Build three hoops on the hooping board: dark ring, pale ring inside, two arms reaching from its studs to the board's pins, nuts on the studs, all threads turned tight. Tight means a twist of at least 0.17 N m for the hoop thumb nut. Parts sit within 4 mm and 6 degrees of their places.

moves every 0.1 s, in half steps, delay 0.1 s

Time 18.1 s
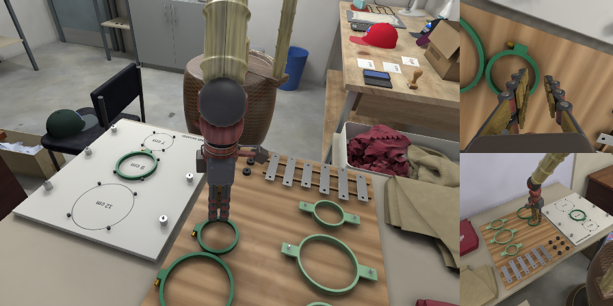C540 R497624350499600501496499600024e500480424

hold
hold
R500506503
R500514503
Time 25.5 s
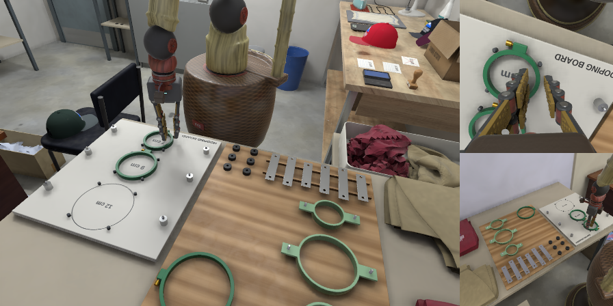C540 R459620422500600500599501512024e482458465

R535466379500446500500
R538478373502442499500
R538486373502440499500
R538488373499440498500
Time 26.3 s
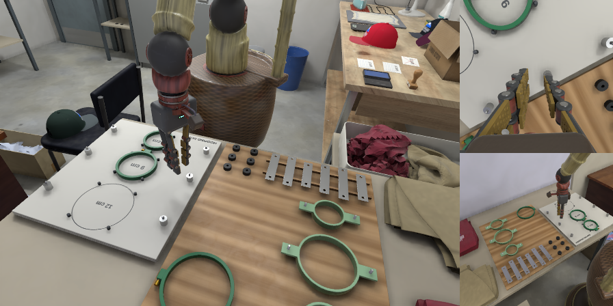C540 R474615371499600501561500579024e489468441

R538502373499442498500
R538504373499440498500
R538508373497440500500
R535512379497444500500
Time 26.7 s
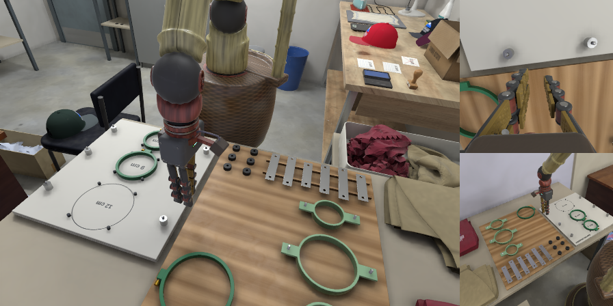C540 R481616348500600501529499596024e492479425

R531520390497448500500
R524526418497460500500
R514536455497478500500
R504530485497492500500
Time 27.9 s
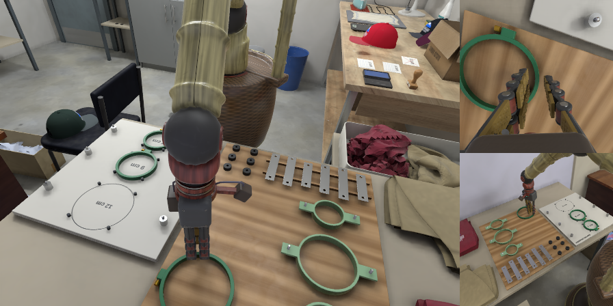C540 R488624327500600500496500600024e494493413

R498522501
R500522500
R500518503
R501512504
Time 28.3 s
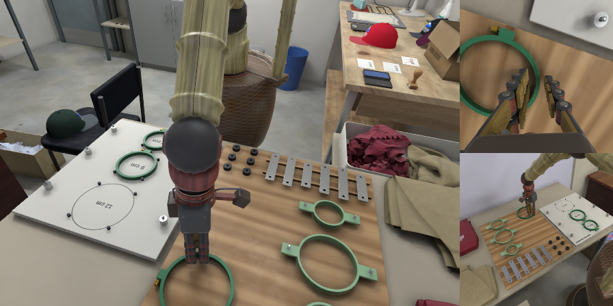C540 R487629327500600500496500600024e494496411

R500504503
R500502503
hold
hold
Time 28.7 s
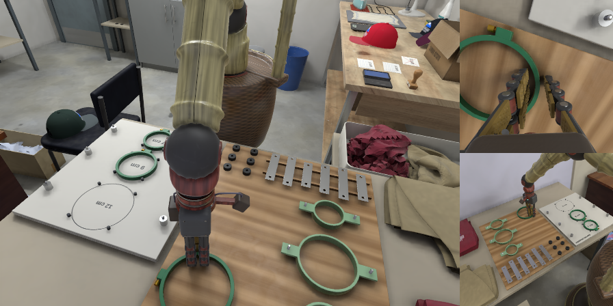C540 R487631327500600500496500600024e494497411

hold
R500494503500500500476
hold
hold
hold
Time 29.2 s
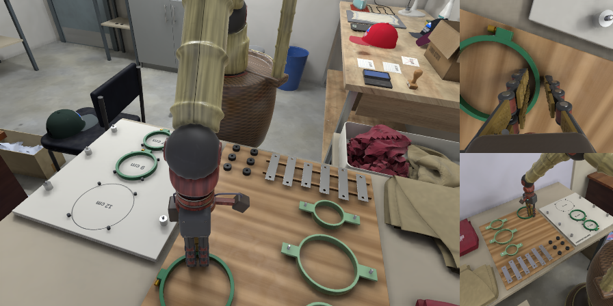C540 R487631327500600500496500600021e494497411

hold
hold
hold
hold
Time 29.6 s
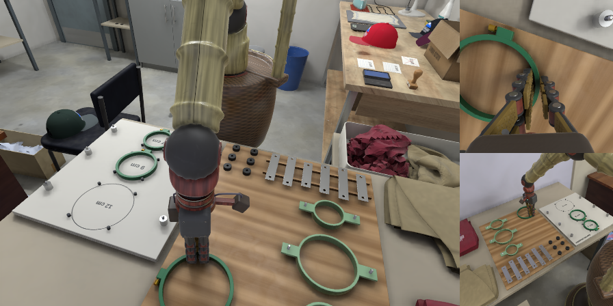C540 R487631327500600500496500600010e494497411

R501492504
R501476504
R496456505499504498500
R479440518499520498500
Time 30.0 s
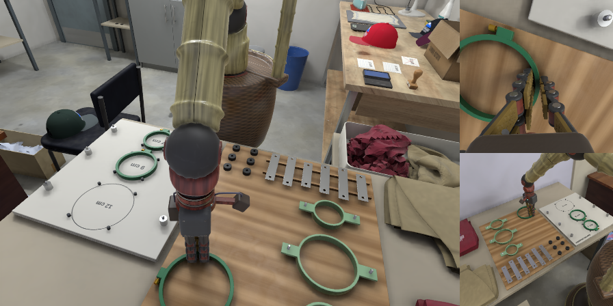C540 R488629327500600500496500600009e494494412

R458438534500542500500
R441450548500558500500
R434466552500564500500
R433480554500568500500
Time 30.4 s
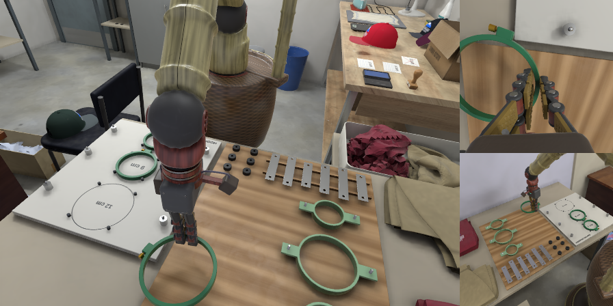C540 R479618334500600500526500597009e489485419

R434484552500568500500
R433490554500568500500
R433492554500568500500
R432494553500568500500
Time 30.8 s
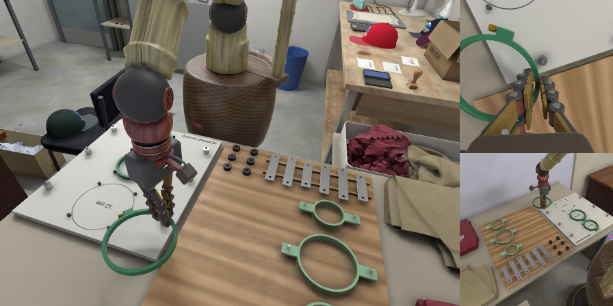C540 R465616344500600499567500574009e483480426

R432498553501568502500
R433504554501568502500
R435508553500566500500
R440512550500560500500
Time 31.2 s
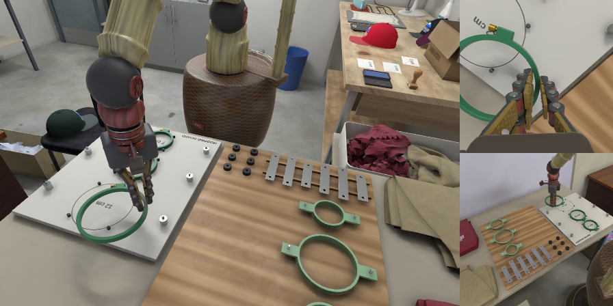C540 R452617354500600500594500535009e476478430

R448522544500552500500
R467530527501534502500
R485534514501516502500
R498522504
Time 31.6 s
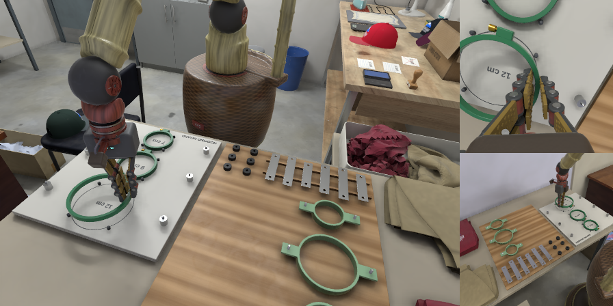C540 R443624361500600500600500504009e471481431

hold
hold
hold
hold
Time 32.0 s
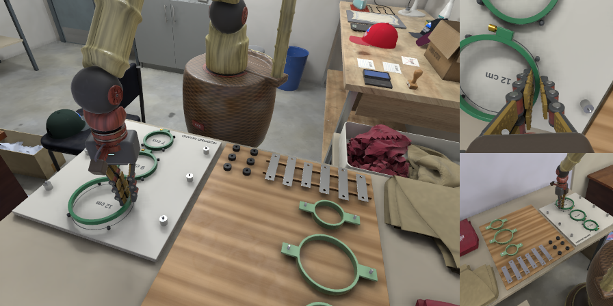C540 R443625361500600500600500504009e471481430

R498502501
R500506500
R501510502
R501510502
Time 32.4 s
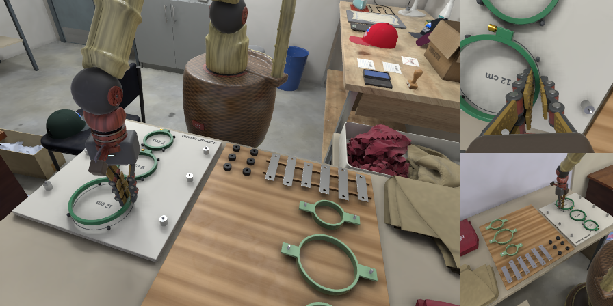C540 R443626360500600500600500504009e471482429

R500508503
R500506503
R500504503
R500502503
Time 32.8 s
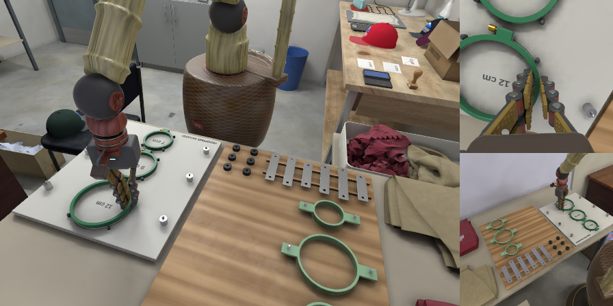C540 R443629361500600500600500504009e471483429

hold
hold
R500496503500500500514
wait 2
Re494498489
hold
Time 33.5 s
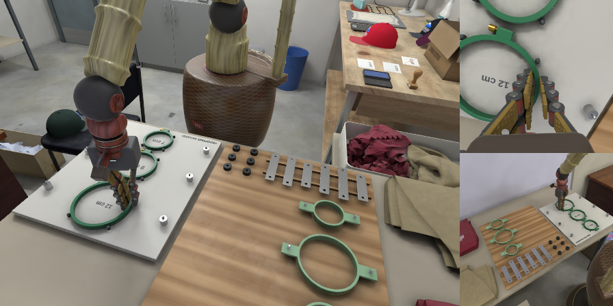C540 R443629360500600500600500504010e470483428

hold
hold
hold
R500494503
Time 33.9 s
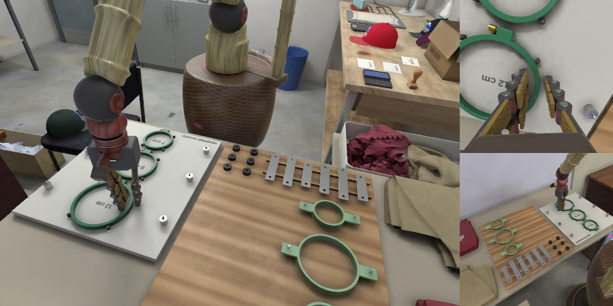C540 R443629360500600500600500504024e470483428

R500476503
R504456502
R529438496498492501500
R561436492500482500500
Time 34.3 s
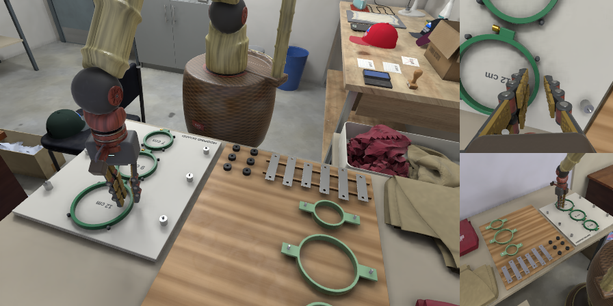C540 R446621360500600500600500507024e473479431

R594450485500472500500
R615468480500468500500
R625482477502464499500
R625486477502462499500
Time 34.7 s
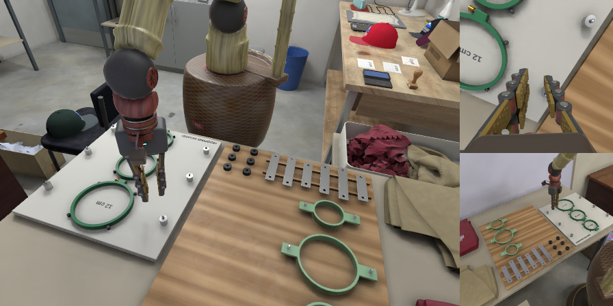C540 R469615356499600500595501530024e484474432

R623488478500462497500
R623490478499464498500
R626492479499464498500
R628494478499462498500
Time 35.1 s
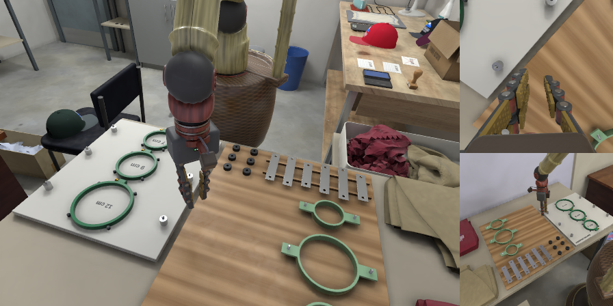C540 R491614351499600500586501550024e497474430

R628496478500462497500
R625496477500464497500
R625498477499464498500
R625500477499462498500
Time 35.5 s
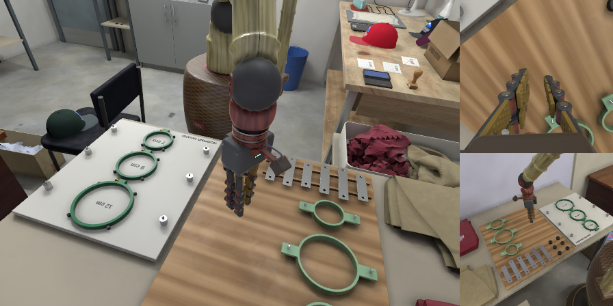C540 R519614346499600500568501573024e509476427

R625500477499462498500
R625504477500464497500
R625506477499464498500
R622510480499464498500
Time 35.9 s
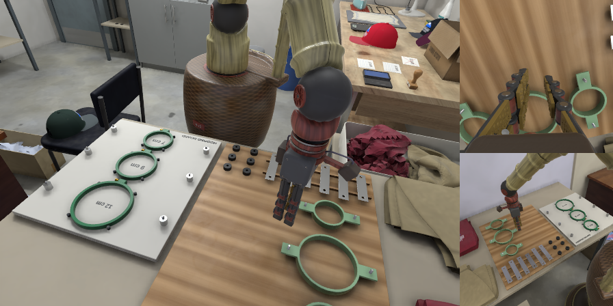C540 R542615342499600500550500587024e522482424

R613514481499466498500
R595520484499472498500
R560528490499482498500
R526530495499492498500
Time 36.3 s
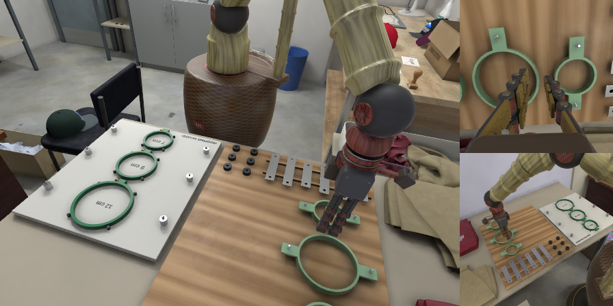C540 R561620338499600500532500595024e532489420

R503522500
hold
R498496504499500498500
hold
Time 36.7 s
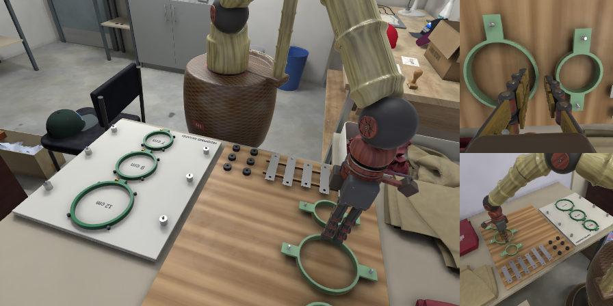C540 R562623338500600500531500595024e532491419

hold
R498504501
R496514501
R497520502
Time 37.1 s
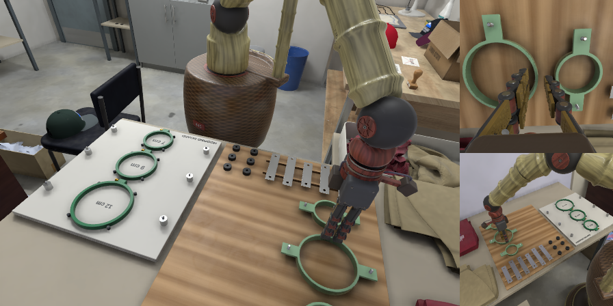C540 R561625338500600500531500595024e532492418

R500520503
R500516503
R500510503
R500504503
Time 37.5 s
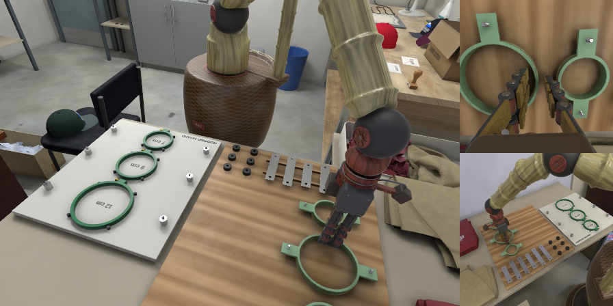C540 R561628338500600500531500595024e533494417

R500500503
hold
hold
R500496503500500500476
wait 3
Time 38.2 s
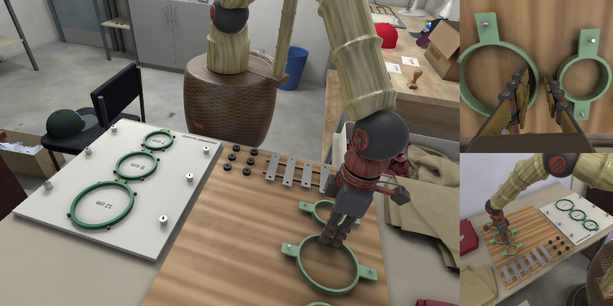C540 R561629338500600500531500595024e533495417

hold
hold
hold
hold
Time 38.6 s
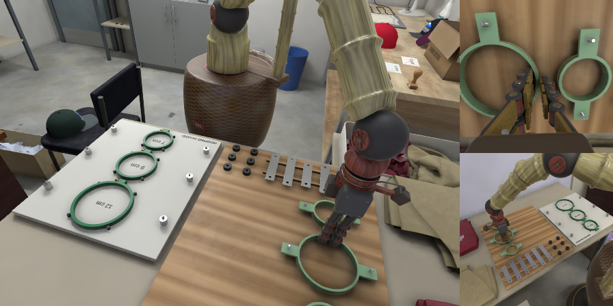C540 R561629338500600500531500595009e533495417

hold
hold
R500492503
R498474504
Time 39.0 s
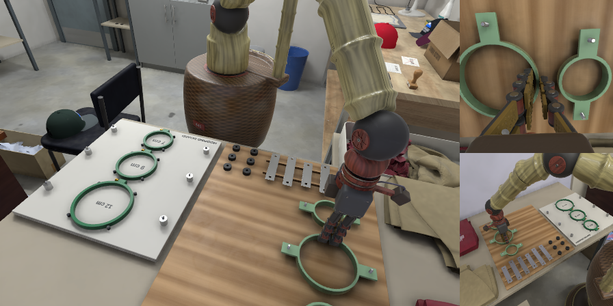C540 R561629338500600500531500595009e533495417

R490452507
R456438515
R415440526
R382454535
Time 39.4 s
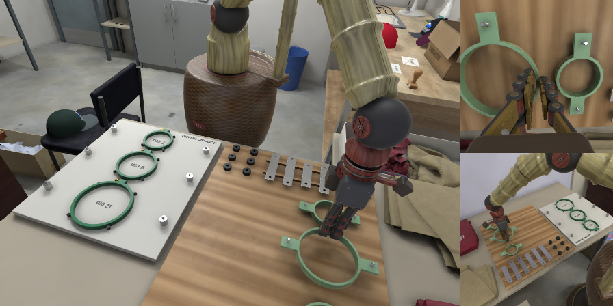C540 R556621339500600500531500595009e527486422

R370466539
R368476540
R368482540
R368486540
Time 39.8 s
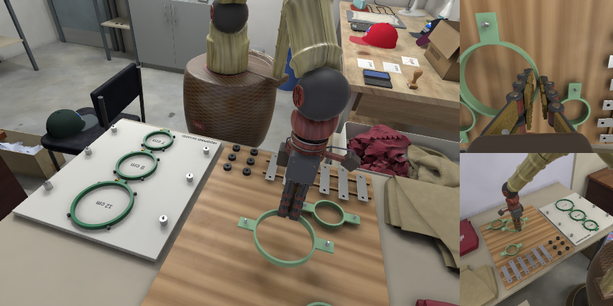C540 R530615347501600500531500595009e514477428

R365488540
R364490541
R365492540
R367494542
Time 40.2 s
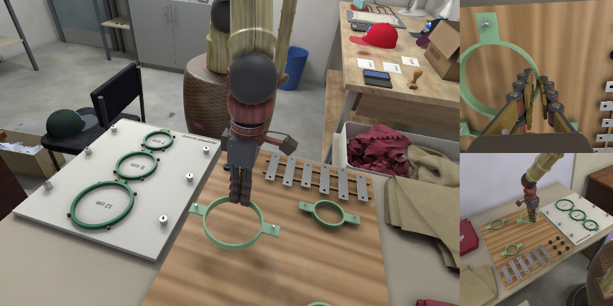C540 R500613355501600500531500595009e500472433

R367496542
R364496541
R365498540
R365500540
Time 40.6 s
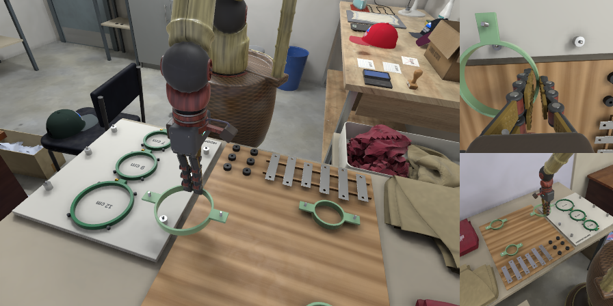C540 R473613363501600500531500595009e488470437

R365502540
R365504540
R365508540
R376516537
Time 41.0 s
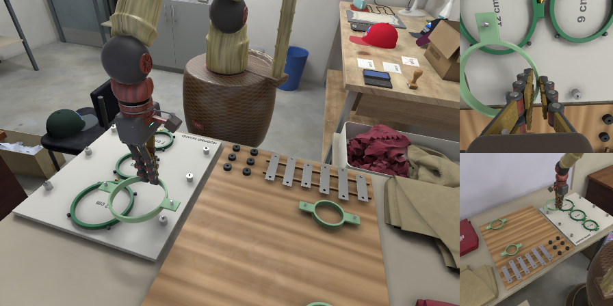C540 R450614369501600500531500595009e475471440

R391522534
R428532521
R464534512
R491526504
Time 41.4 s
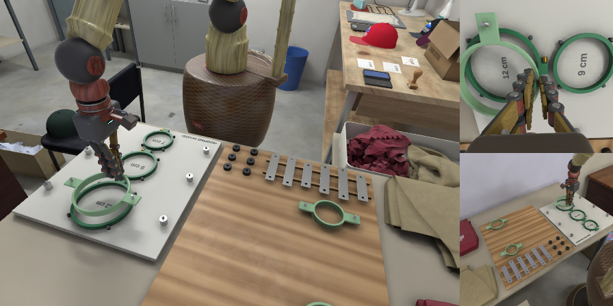C540 R431621375501600500531500595009e466476439

hold
hold
hold
hold
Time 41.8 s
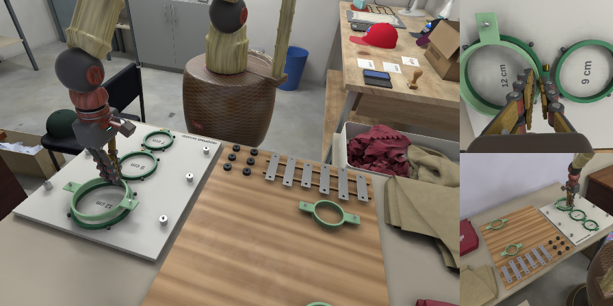C540 R430622374500600500531500595009e466476438

R500502503
R501508502
R501508502
R500504500
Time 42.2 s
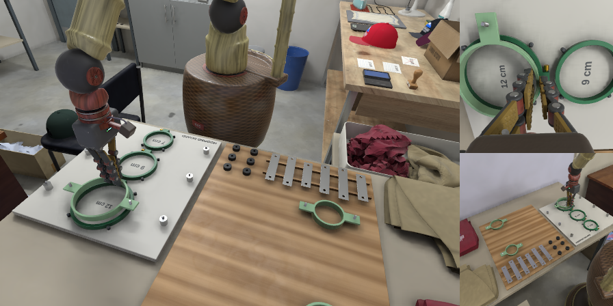C540 R431624374500600500531500595009e465477438

R498500501
R500500503
hold
hold
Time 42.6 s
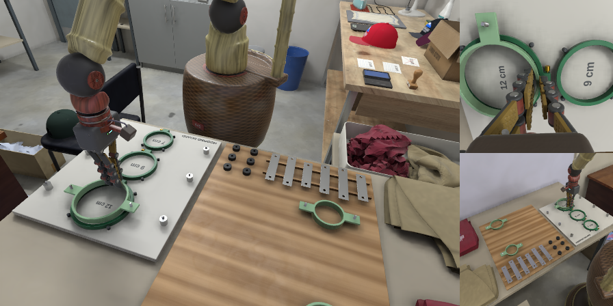C540 R430624374500600500531500595009e465478437

R500498503500500500540
R500500503500500500540
R500498503500500500540
R500498503500500500540
R500496503500500500540
R500494503500500500540
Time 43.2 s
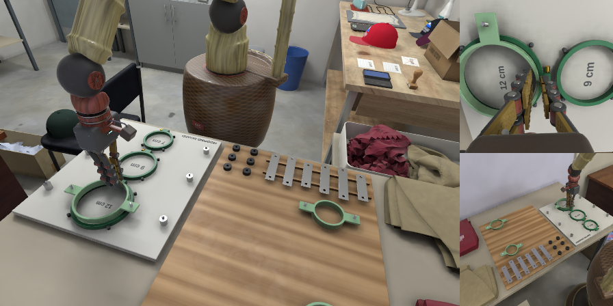C540 R430625374500600500531500595024e465478437

R500488503500500500540
R500482503500500500540
R499478498498500501540
R496478491500500500540
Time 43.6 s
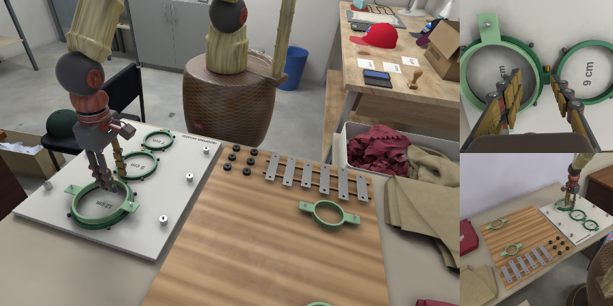C540 R430623374500600500531500595055e465477438

R493484480500500500540
R489494471500500500540
R487500465500500500535
R486500461
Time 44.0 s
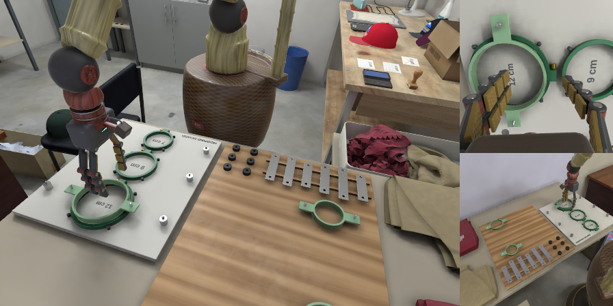C540 R429621369500600500531500595091e465479435

R487500462
R490502470
R492502476
R494504485
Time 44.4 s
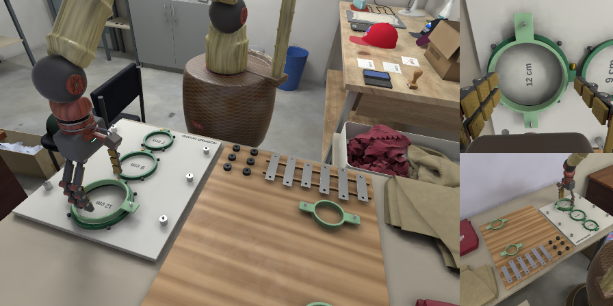C540 R426622361500600501531499595112e463483431

R497506492
R499510498
R500508503
R501506504
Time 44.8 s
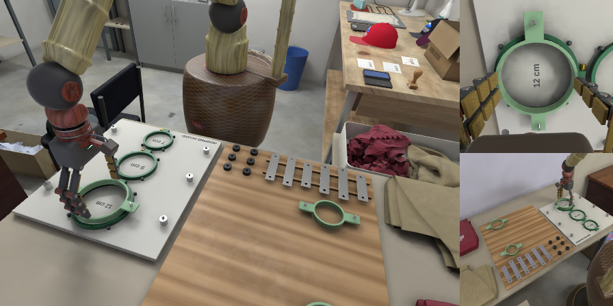C540 R426624360500600500531500595112e463485430

R500506503
R500510503
R500518503
R500526503
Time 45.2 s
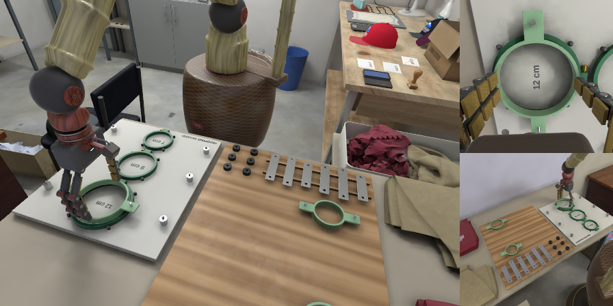C540 R426626360500600500531500595113e462486429

R501530504
R501532504
R502530506
R502528506502500499496
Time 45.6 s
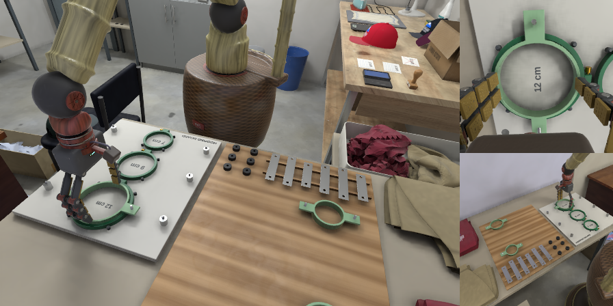C540 R425628359500600500531500595116e461488428

R502526506500500500504
hold
R503516508
R503506508
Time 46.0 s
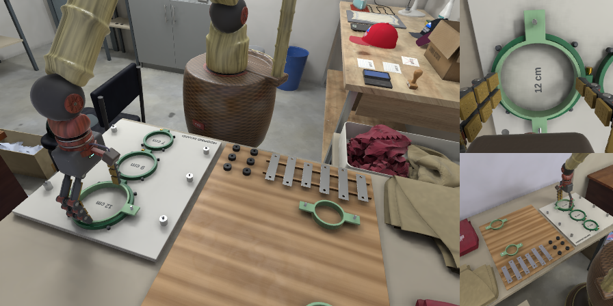C540 R425628359500600501531499595116e461488427

R503498508
R502492506500500500508
R501488504500500500490
R501486504
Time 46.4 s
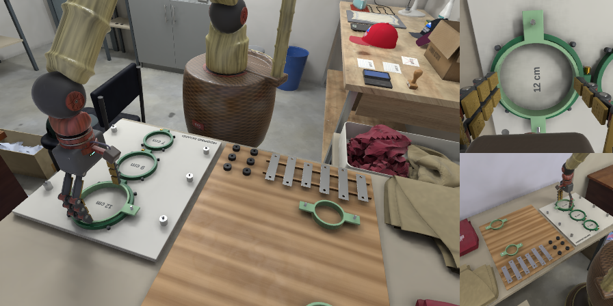C540 R426628360500600500531500595111e462487429

R501486504
hold
hold
hold
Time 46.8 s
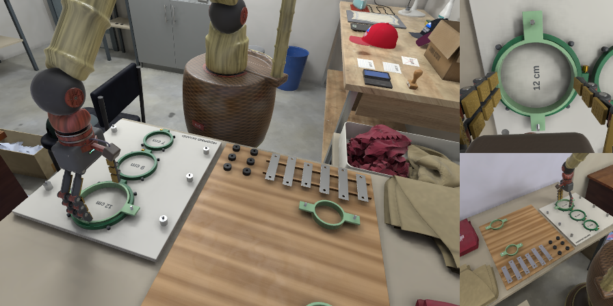C540 R426626360500600500531500595104e462486429

R500498503500500500508
hold
hold
hold
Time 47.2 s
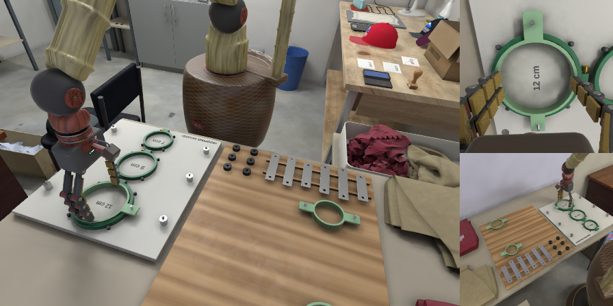C540 R426626360500600500531500595102e462486429

hold
hold
R507476500500500500460
R518456494500500500460
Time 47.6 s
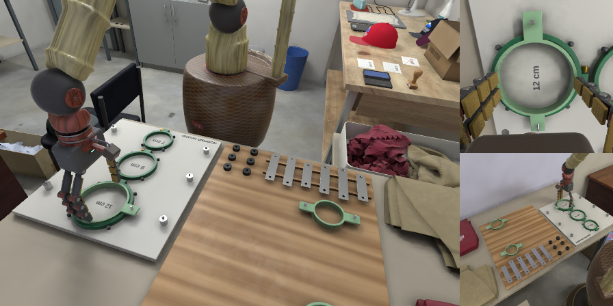C540 R426626360500600500531500595112e463485430

R552446476498500501460
R587456460
R612468447
R620476441500500497460
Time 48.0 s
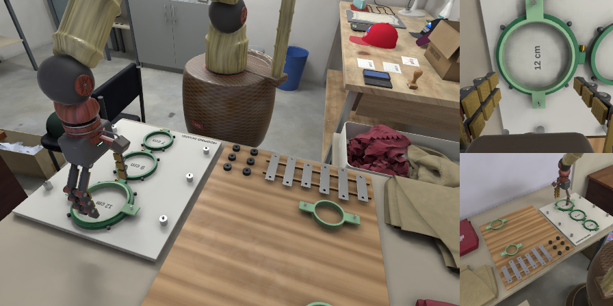C540 R441617353499600500531500595103e472481429

R623482444500500497460
R623484444499500498460
R624486443499500498460
R624488443499498498460
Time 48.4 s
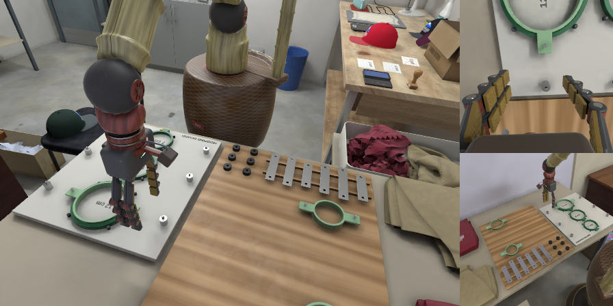C540 R466614341499600500531500595068e484482424

R623492441499500498460
R623494441499500498465
R624496443
R623496444
